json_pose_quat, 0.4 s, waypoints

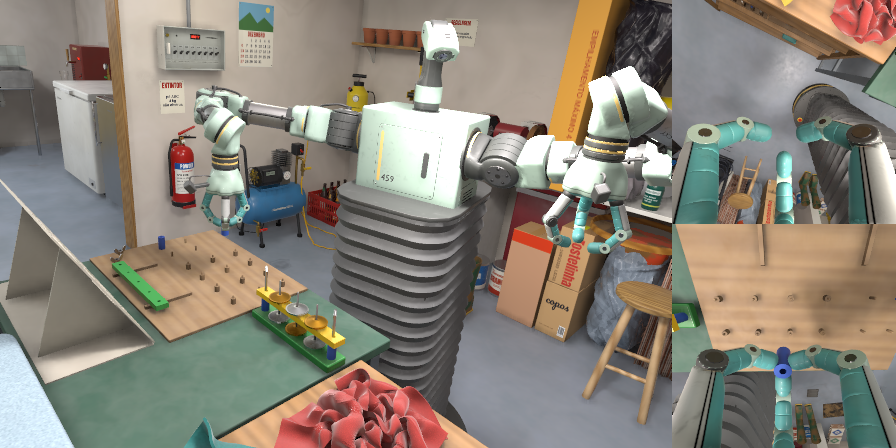R 384 -325 960, 0 -1 -100, -69 -72 1, 13, tips 0 -16 132, 12 7 132, -13 7 132. L 324 420 1118, 0 1 -100, 64 -77 0, 31, tips 0 23 132, 20 -12 133, -20 -12 133. Base. Camera 1163 464 1410, -80 -49 -36, -54 84 8
{"right": {"position": [0.384, -0.325, 0.960], "rotation": [0.004, 0.928, -0.372, 0.001], "gripper": 0.013, "thumb": [0.000, -0.016, 0.132], "index": [0.012, 0.007, 0.132], "middle": [-0.013, 0.007, 0.132]}, "left": {"position": [0.324, 0.420, 1.118], "rotation": [0.003, -0.941, -0.339, 0.000], "gripper": 0.031, "thumb": [0.000, 0.023, 0.132], "index": [0.020, -0.012, 0.133], "middle": [-0.020, -0.012, 0.133]}, "base": [0.000, 0.000, 0.000]}

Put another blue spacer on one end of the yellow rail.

{"right": {"position": [0.433, -0.163, 0.983], "rotation": [0.001, 0.928, -0.372, 0.000], "gripper": 0.000, "thumb": [0.000, -0.013, 0.131], "index": [0.009, 0.005, 0.130], "middle": [-0.009, 0.005, 0.129]}, "left": {"position": [0.324, 0.421, 1.118], "rotation": [0.002, -0.941, -0.340, 0.000]}}
